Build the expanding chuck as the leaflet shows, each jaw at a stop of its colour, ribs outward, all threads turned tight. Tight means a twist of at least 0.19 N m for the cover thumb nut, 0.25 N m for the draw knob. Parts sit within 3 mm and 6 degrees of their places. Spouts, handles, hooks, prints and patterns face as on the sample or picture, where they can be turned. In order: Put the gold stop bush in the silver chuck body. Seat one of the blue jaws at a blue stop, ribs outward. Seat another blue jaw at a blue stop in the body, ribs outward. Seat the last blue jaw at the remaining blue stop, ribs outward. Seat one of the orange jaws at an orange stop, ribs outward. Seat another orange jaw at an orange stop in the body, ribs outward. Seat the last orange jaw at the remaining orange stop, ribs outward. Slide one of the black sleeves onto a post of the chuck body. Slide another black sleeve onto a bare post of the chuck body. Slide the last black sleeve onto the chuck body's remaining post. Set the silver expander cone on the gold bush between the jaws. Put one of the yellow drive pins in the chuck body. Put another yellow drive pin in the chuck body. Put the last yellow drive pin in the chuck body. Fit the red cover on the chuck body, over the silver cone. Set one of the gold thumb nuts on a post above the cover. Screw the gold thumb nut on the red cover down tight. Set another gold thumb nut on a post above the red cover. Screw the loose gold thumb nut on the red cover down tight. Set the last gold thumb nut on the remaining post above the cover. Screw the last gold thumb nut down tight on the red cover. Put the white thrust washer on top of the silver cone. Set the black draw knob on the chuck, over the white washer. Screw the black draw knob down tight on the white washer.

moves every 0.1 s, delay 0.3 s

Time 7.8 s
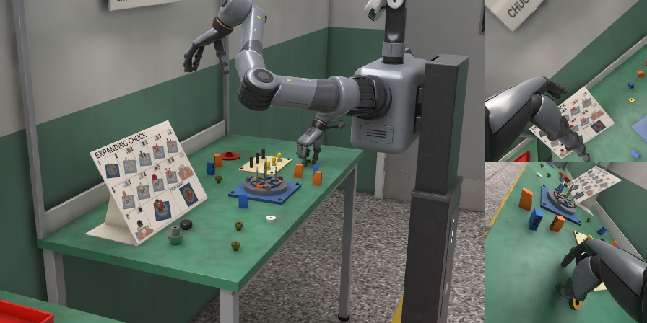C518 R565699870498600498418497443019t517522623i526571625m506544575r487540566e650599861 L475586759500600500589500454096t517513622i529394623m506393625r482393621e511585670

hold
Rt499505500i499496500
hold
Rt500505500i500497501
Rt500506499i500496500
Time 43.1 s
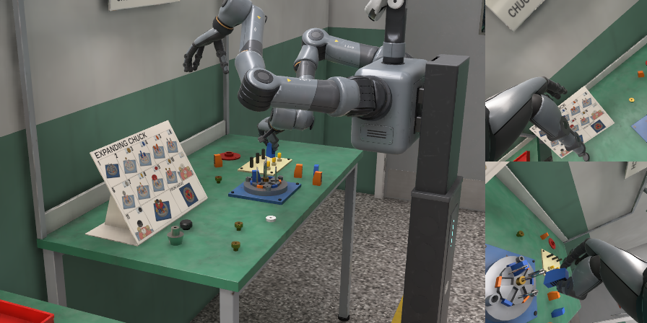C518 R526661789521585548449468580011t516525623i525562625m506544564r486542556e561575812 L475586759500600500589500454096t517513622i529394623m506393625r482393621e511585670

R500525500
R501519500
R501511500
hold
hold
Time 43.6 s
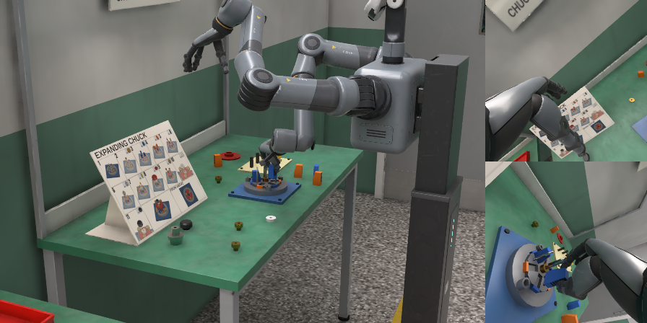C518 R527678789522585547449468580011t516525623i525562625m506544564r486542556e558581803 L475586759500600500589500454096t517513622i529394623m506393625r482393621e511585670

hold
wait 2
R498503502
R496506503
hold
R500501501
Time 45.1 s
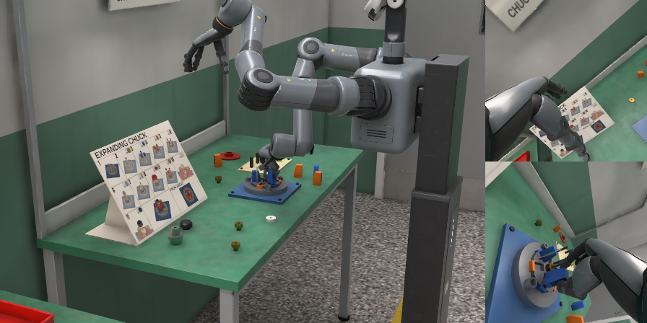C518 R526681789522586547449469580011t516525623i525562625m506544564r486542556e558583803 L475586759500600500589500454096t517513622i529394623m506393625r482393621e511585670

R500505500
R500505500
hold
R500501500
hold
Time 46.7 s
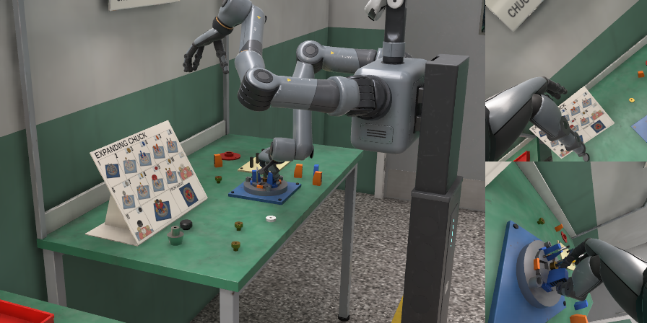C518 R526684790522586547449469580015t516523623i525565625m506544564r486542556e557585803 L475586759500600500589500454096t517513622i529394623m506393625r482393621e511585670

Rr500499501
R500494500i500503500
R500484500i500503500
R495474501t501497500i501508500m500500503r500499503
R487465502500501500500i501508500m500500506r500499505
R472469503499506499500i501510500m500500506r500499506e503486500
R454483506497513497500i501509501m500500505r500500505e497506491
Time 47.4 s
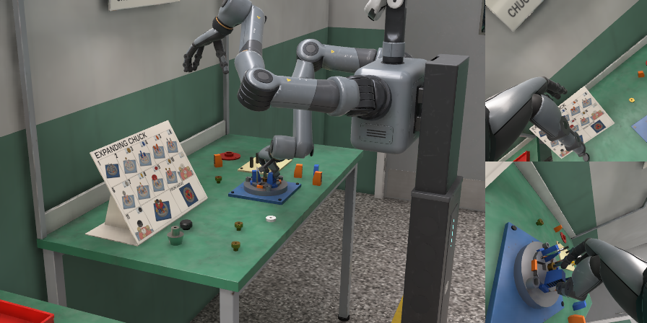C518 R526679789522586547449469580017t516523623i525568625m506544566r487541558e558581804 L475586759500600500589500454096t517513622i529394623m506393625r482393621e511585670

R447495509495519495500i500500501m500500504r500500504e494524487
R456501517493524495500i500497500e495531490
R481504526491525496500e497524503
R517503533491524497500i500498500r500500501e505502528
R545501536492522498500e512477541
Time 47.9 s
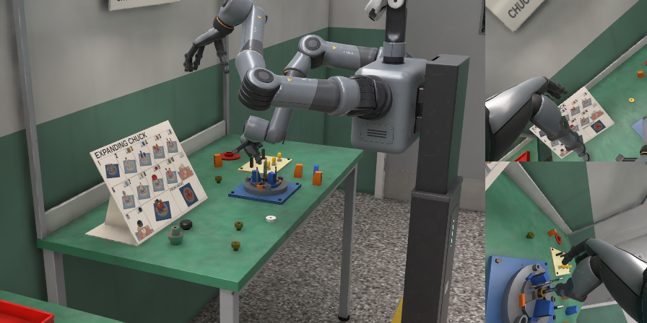C518 R506669792536586536467476591024t517520623i526576625m506544574r487540566e557586800 L475586759500600500589500454096t517513622i529394623m506393625r482393621e511585670

R557499536494519499500e518468545
R559499534494518499500e524472548
R560500532494517498500e529478549
R559500532494517498500e534480547
R560500533494518499500
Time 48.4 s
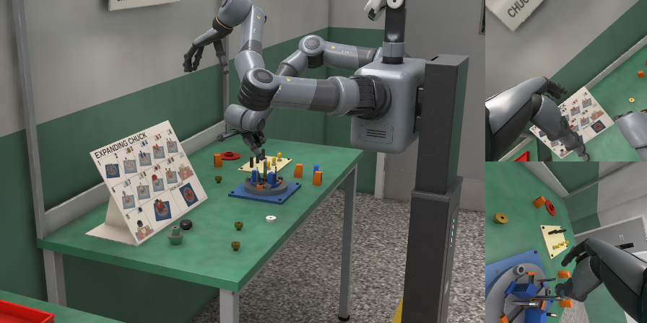C518 R522670809548588505506491599022t517520623i526573625m506544575r487540567e564577821 L475586759500600500589500454096t517513622i529394623m506393625r482393621e511585670

R561501533493519500500
R559502531492521500500
R553506528493519500500e550499537
R543514522496511500500
R529519515
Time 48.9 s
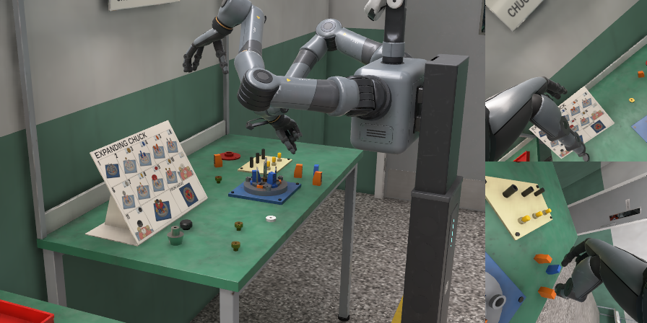C518 R553671826546586478539503592022t517520623i526573625m506544575r487540567e587569845 L475586759500600500589500454096t517513622i529394623m506393625r482393621e511585670

R514520507
R503517501
R499510499
hold
R501500500
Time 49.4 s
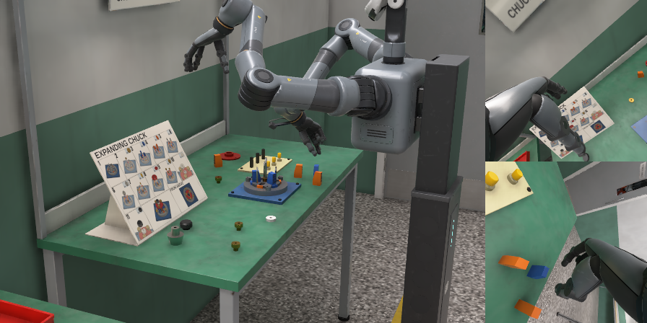C518 R570679834541585467551508585022t517520623i526573625m506544575r487540567e596573853 L475586759500600500589500454096t517513622i529394623m506393625r482393621e511585670

hold
hold
hold
R500508500
R501517500
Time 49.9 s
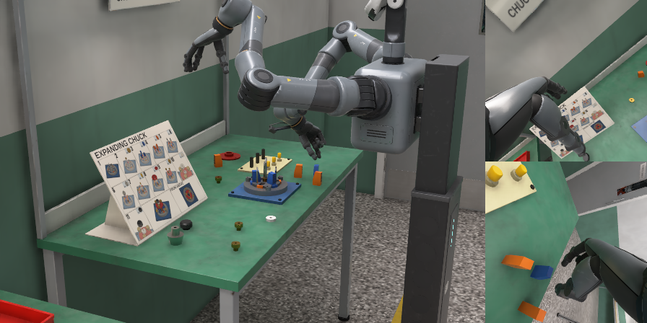C518 R569680834542585467551508586022t517520623i526573625m506544575r487540567e596573853 L475586759500600500589500454096t517513622i529394623m506393625r482393621e511585670

R501521500
R500520501
R500515500
R500510500
R500505500
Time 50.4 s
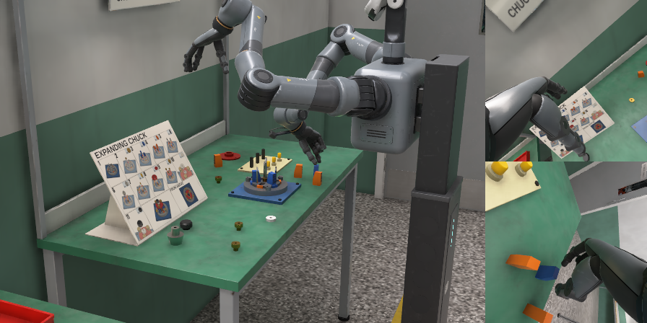C518 R569687834542585467551508586022t517520623i526573625m506544575r487540567e593579853 L475586759500600500589500454096t517513622i529394623m506393625r482393621e511585670

R501502500
hold
hold
Rt500502500i500497500
Rt500504500i499495500
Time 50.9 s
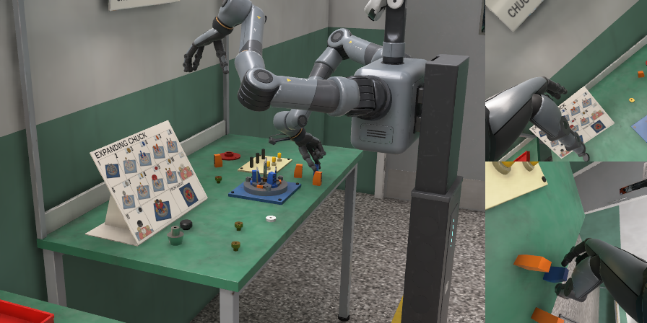C518 R570691834542585467551508586022t517520623i526573625m506544575r487540567e592581852 L475586759500600500589500454096t517513622i529394623m506393625r482393621e511585670

Rt500504500i499495500
Rt500504500i499494500
Rt500504500i499494500
Rt500504500i499494500
Rt500504500i499494500
Rt501502500i500497499
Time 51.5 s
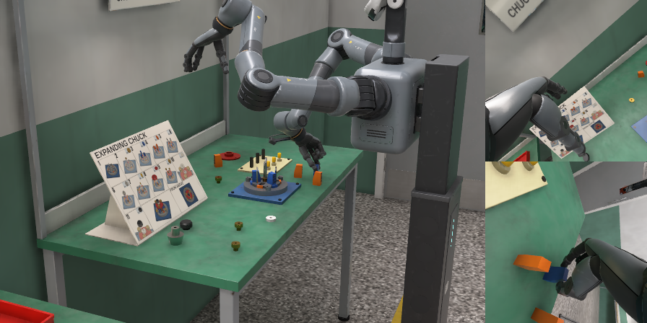C518 R570691834542585467551508586013t517525623i525565625m506544575r487540567e592580852 L475586759500600500589500454096t517513622i529394623m506393625r482393621e511585670

Rt501506498i500493497m500500498r500500498
Rt501510497i499490496m500500497r500500497
R500499500m500500497
R500494500t501510498i499490497m500500497r500500497
R500488500m500500497r500500497
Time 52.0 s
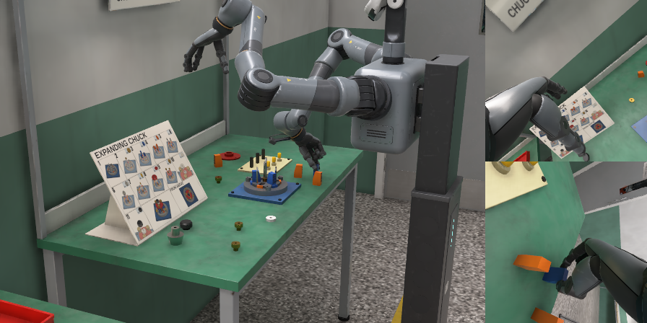C518 R570691834542585467551508586011t517526623i525563625m506544573r487540565e592580852 L475586759500600500589500454096t517513622i529394623m506393625r482393621e511585670

R500483500m500500497r500500497
R500482500t502510498m500500497r500500497
R500488499
Rm500500497r500501497
hold
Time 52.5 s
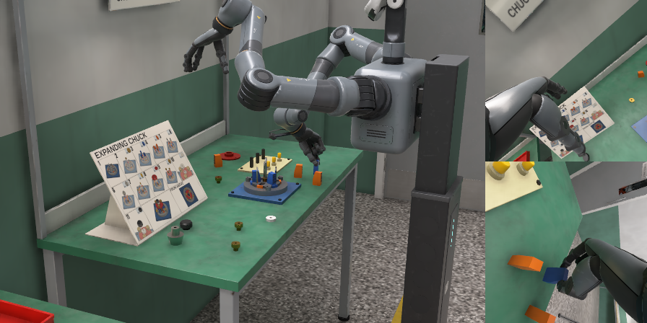C518 R570685834541585467551508586010t516527623i525563625m506544568r487540561e595576853 L475586759500600500589500454096t517513622i529394623m506393625r482393621e511585670

Rm500500497r500501498
hold
hold
R497489499m500501499r500501499e499492497
R492478495
R478473486501502500500
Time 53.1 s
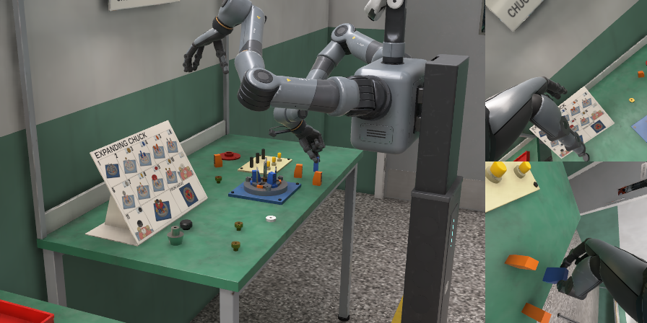C518 R569684834542585467551508586010t516527623i525563625m506544564r487542557e595576853 L475586759500600500589500454096t517513622i529394623m506393625r482393621e511585670

R465473478501504499500
R453477471501506499500
R446482467501508499500
R444486465501509500500
R445489465501509500500e461511464
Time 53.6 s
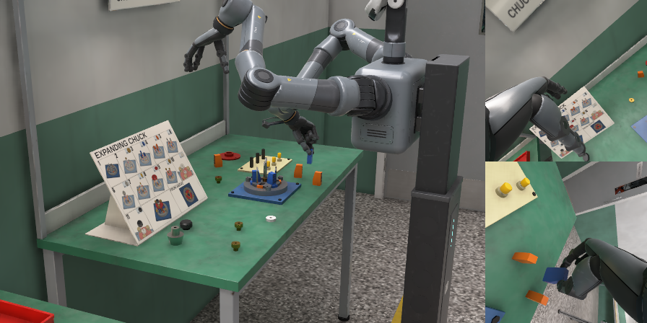C518 R558672827540585467555507583011t516527623i525563625m506545563r486543556e587572847 L475586759500600500589500454096t517513622i529394623m506393625r482393621e511585670

R451496469500507500500e463508458
R459503474500504500500e470513462
R476516485500502501500e481518477
R492527496500501501500
R500527502t503510498
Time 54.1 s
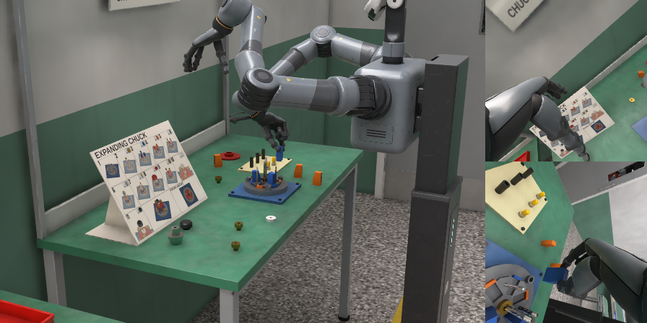C518 R530667809537585462566505575010t516527623i525563625m506545563r486543556e568578827 L475586759500600500589500454096t517513622i529394623m506393625r482393621e511585670

R501521502
R501511501
hold
R500500500
hold
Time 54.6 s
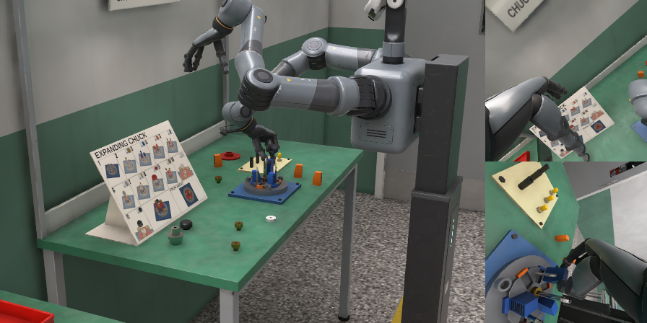C518 R526678806536585462567505574011t517527623i525563625m506545563r486543556e564586824 L475586759500600500589500454096t517513622i529394623m506393625r482393621e511585670

hold
R499504498500499501500
R498507496499498501500
R499505497
hold
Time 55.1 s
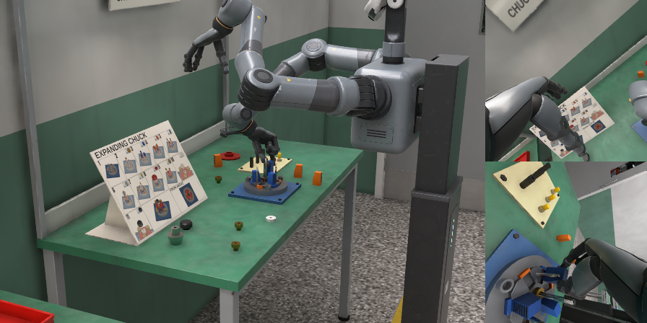C518 R526679806535585462567505574011t517527623i525563625m506545563r486543556e564586824 L475586759500600500589500454096t517513622i529394623m506393625r482393621e511585670

hold
hold
hold
hold
R500501500
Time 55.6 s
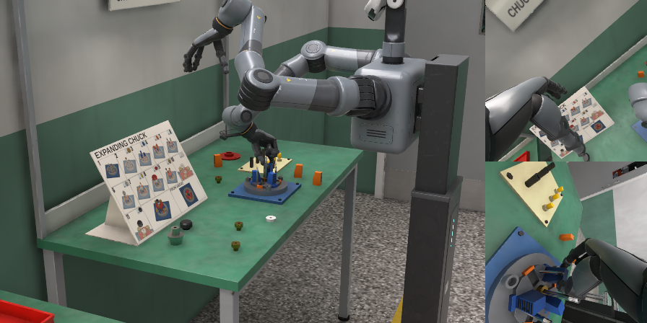C518 R525681805536585462566506575011t517527623i525563625m506545563r486543556e564587824 L475586759500600500589500454096t517513622i529394623m506393625r482393621e511585670

R500503500501500500500
R500504500
R500505500
R501505500
R501505500
R500504500
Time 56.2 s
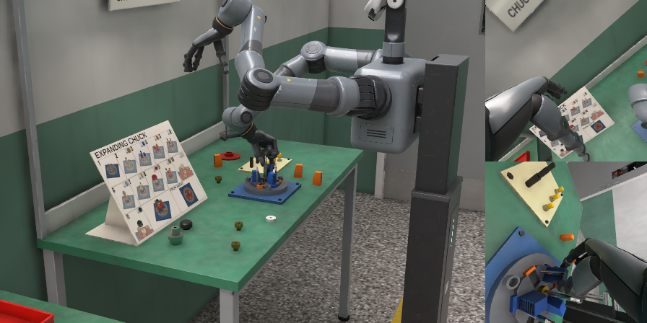C518 R525682805536586463566506575011t517527623i525563625m506545563r486543556e564589823 L475586759500600500589500454096t517513622i529394623m506393625r482393621e511585670

hold
hold
hold
hold
Lm500501500
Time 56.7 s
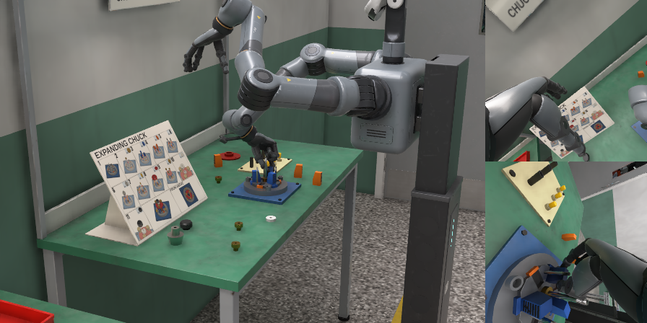C518 R525684805536586463566506575011t517527623i525563625m506545563r486543556e563590823 L475586759500600500589500454096t517513622i529394623m506393625r482393621e511585670

Lm500515500r501508501
Lm500547486r503537497
Li500501500m500555466r505562472
Lm500542454r504554453
Lm500518465r501527452
hold
Lr500500490
Lr500500497
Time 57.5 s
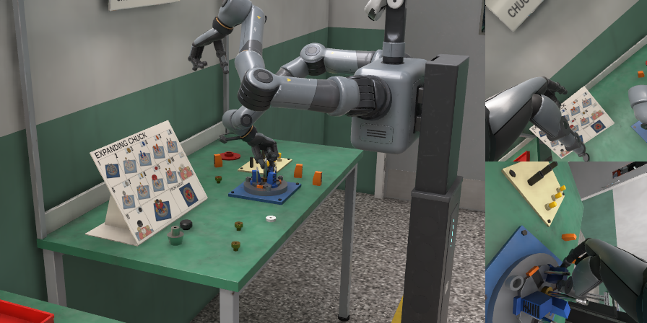C518 R525684805535586463566506575011t517527623i525563625m506545563r486543556e563590823 L475586759500600500589500454072t517513622i529395624m506454585r487458585e511585670

Rt501505499i500495498
Rt500499500i500499500 Lr500500499
Ri500501500
Rt500498500i500501500
Rt500498500i500502500
Ri500502500
hold
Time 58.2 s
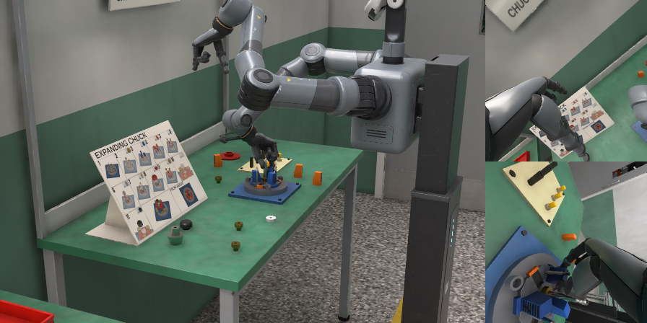C518 R525684805535586463566506575014t516524623i525565625m506545563r486543556e563590823 L475586759500600500589500454071t517513622i529395624m506456575r487460567e511585670

Rt501500500i500503500m500499505r500499504
R501499500m500498507r500499505
Rt500501500m500499508r500500506
R500494500m500500506r500499506
R500484500m500501504
R500472506m500501503r500499503
R501463516e509474510
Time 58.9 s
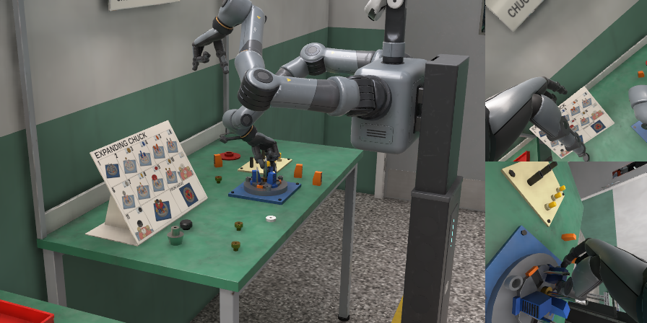C518 R525683805536586463566506575015t517524623i525568625m506543571r487542562e564589823 L475586759500600500589500454071t517513622i529395624m506456575r487460567e511585670

R502466520500494501500m500500501r500500501
R502478516501483502500
R501488512503474503500
R500491509503470503500
R500492508502469504500 L503503502499503500500t500495502i499510502
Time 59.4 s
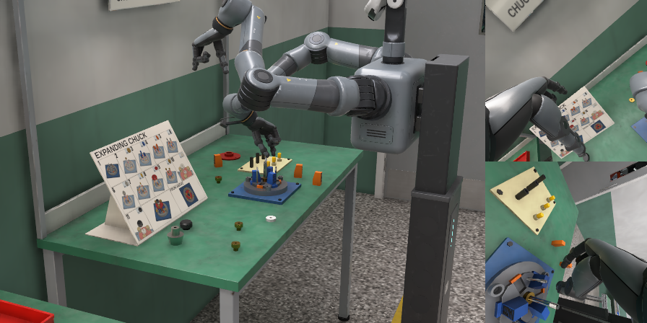C518 R526668812536586465560506579015t517524623i525568625m506544575r487541566e568577828 L475586759500600500589500454071t517513622i529395624m506456575r487460567e511585670

R501492509502469505500e511478504 L509510509498508501500t500489502i499516502
R502491511501469505500e514477506 L517518517497515502500i499515501
R502491512500470505500e518478510 L525525524496521502500t500490500i499511499
R502491512500470505500 L529531528496526503500t500489500i499510500
R503490513500469505500 L531534531495528504500t500489500i499512500
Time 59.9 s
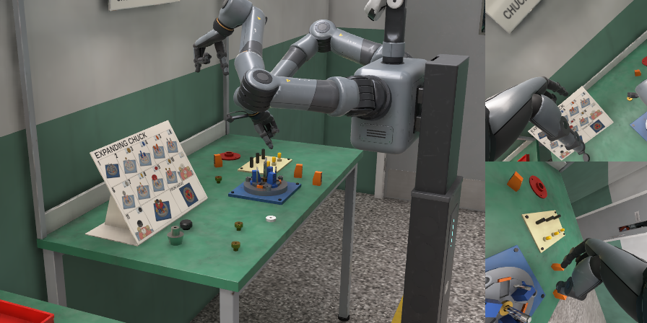C518 R526664818542591492508505600015t517524623i525569625m506544575r487541566e573566830 L477589762499600498585500447057t517505624i528407625m506456575r487460567e511587670

R503490514499469505500 L532535531495529504500t500488500i499512500
R503490515498470505500 L533535531496529504500t500490500i500505500
R503490516497470504500 L533535531497529505500t500491500i500503500
R503490516496469504500e547503533 L533535530498529506500t500502500i500503500m500500499
R503489516496469504500e554516538 L533535530498529506500t500494499i499513498m500500498r500500498
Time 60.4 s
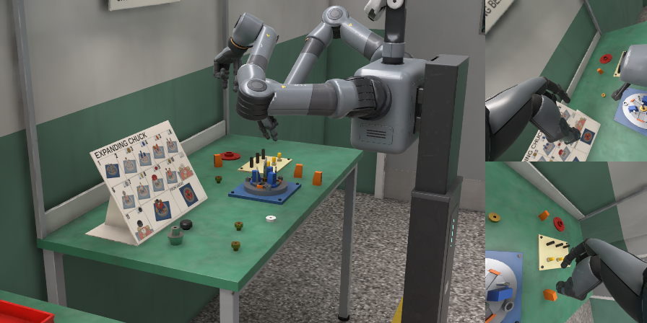C518 R527658826531594514451504587015t517524623i525569625m506544575r487541566e588557840 L493607777489599492549498413032t517489624i526425625m506456575r487460567e508596676

R503489518496470504500e556518532 L533535530499529505500t500498500i500501500m500500499r500500499
R503489519496470503500e556518525 L533535530500529506500t500495500r500500501
R503490519495470503500 L532535529500529506500m500500501r500500501
R502490518495469502500 L532535528501529506500
R502490517495469501500e541509505 L531535528502529506500i500499500
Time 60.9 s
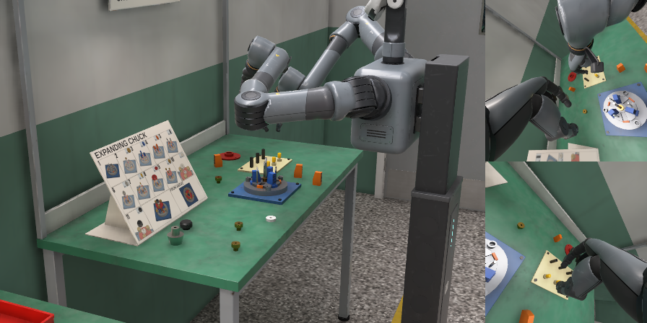C518 R528652835514597521411503546015t517524623i525569625m506544575r487541566e616563856 L510626794475597497496496400022t517482624i525431625m506456574r487460566e507605686

R502491516495470500500 L530534528503528506500
R502492515495472500500 L529532526503527505500
R501492514495473500500 L527531524503525504500
R501492513496474500500 L525530523504524504500e504507521
R500493511496474499500e498505502 L525529523504525504500e505507522
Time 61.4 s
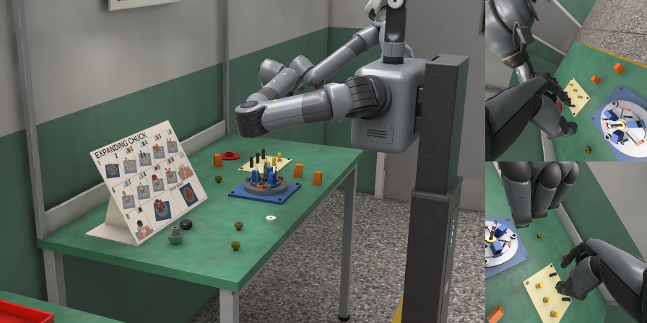C518 R529647844501599516400503491015t517524623i525569625m506544575r487541566e635566858 L528644810467593516446495416022t517480624i526427625m506456575r487460567e509614698

R501494511496472498500e492512505 L525529524505526504500e507509523
R502494511495469497500 L525530525506527504500
R501493511495468497500 L522528523506529503500
R500493510495468496500 L519525519506529503500
R500492513496473496500 L518525518505521502500
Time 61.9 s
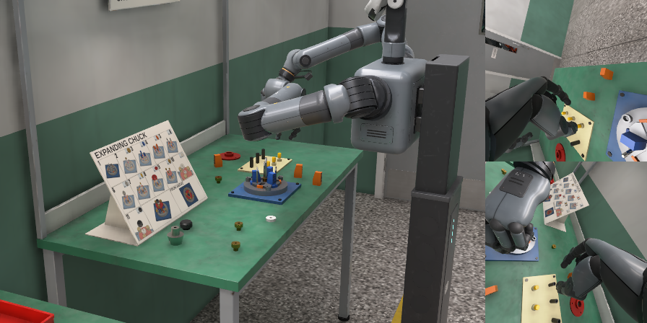C518 R529643851496600508417501444015t517524623i525569625m506544575r487541566e633569859 L542661824472589537413493451022t517480624i526427625m506456575r487460567e512619711

R501490517498479497500 L519527518503511501500
R502495517499488498500 L514526512
R503502514 L506521504
R502503508500499500500 L501513500
hold
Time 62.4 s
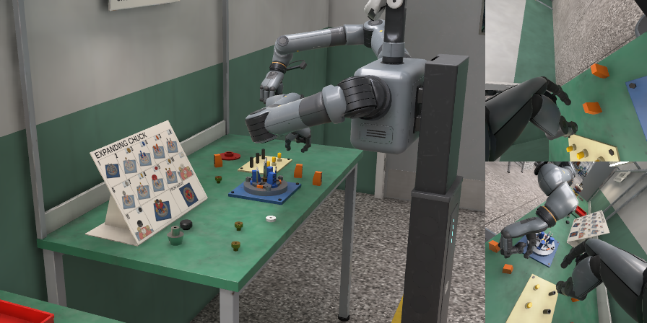C518 R529639858499600500452500412015t517524623i525569625m506544575r487541566e621573860 L553675835486585551401493485022t517480624i526427625m506456575r487460567e518625723

L499500499
hold
hold
L500508501
L501517502
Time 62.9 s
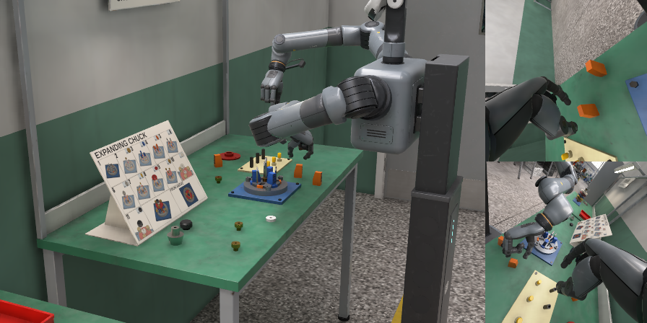C518 R530640861499600500454500411015t517524623i525569625m506544575r487541566e620574861 L554680835486584552401493485022t517480624i526427625m506456575r487460567e519626723

L501520501
L501518500
L500514500
L500510500
L500506500
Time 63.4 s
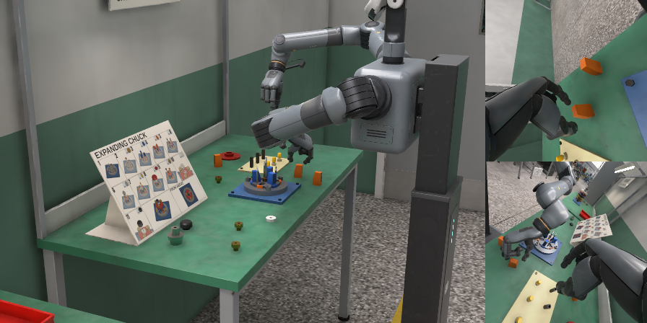C518 R530640861499600500454500411015t517524623i525569625m506544575r487541566e620574860 L554687836486585551401492485022t517480624i526427625m506456575r487460567e521630724

hold
hold
Lt500497500i500503500
Lt500494500i500505500
Li500505500
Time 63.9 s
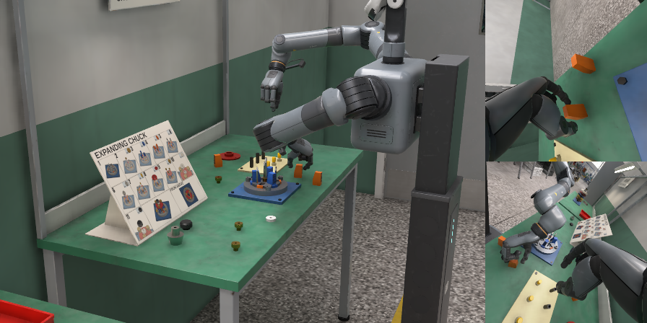C518 R530640861499600500454500411015t517524623i525569625m506544575r487541566e620574860 L554690836486584552401492485022t517480624i526427625m506456575r487460567e522631724

Lt500495500i500505500
Lt500496500i500505500
Lt500496500i500505500
Lt499500500i500501500
Lt500496499i500504499m500500499r500500499
Lt501492497i500508497m500500497r500500497
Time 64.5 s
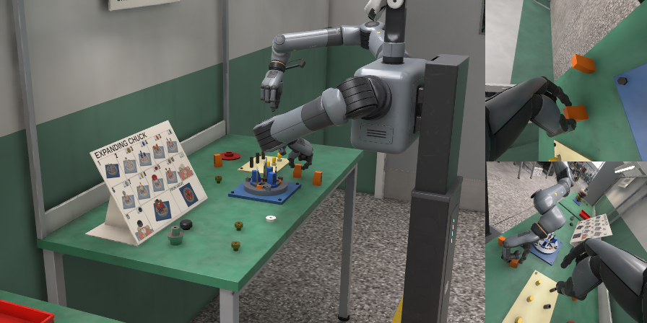C518 R530640861499600500454500411015t517524623i525569625m506544575r487541566e620574860 L554690836486584552401492485012t517473624i525434625m506456575r487460567e522631724

Lt501489497i499510497
L501499499i499510497m500500497r500500497
L501494499i499510497m500500497r500500497
L500488500t502491498m500500497r500500497
L500483500m500500497r500500497
